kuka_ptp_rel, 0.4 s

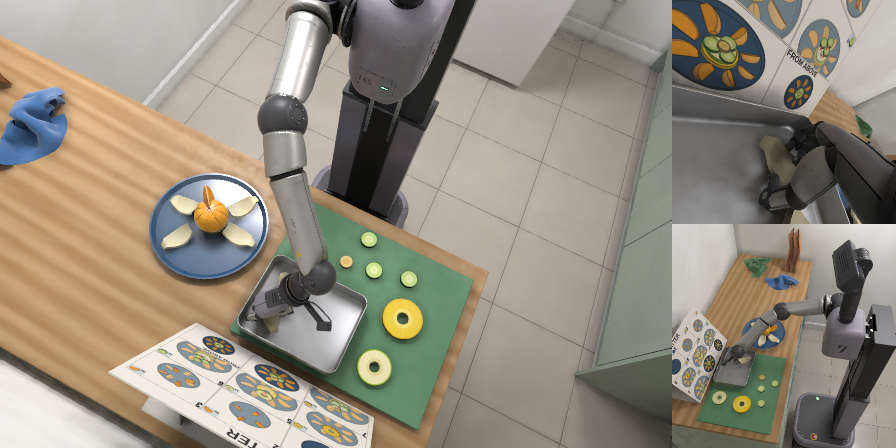R joints 88 -8 48 48 -100 -70 117, 603 12 13, 0 0 -100, 63 -77 0, 22, tips 14 15 91, 14 63 91, 5 36 58, -8 35 51. Torso joints 829. Base. Camera 800 160 1016, -42 -11 -90, -44 89 10

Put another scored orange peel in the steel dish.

GRIP(27.6)
SET_thumb({thumb_x 0.1, thumb_y -7.6, thumb_z 0.8})
SET_index({index_x -0.4, index_y 7.4, index_z 0.4})
